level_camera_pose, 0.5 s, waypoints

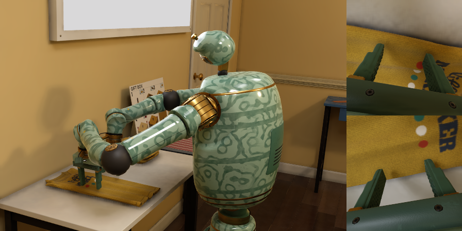R -222 638 1650, -6 99 -14, -92 0 40, 61. L -279 641 1522, 6 99 12, -91 0 41, 61. Base. Camera 685, 1 23 97, 100 -4 0
R444659663494599486408500540061 L430660630506599512409500541061 B500500500

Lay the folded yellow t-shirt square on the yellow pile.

R445664662 L430665630506599512409500541061
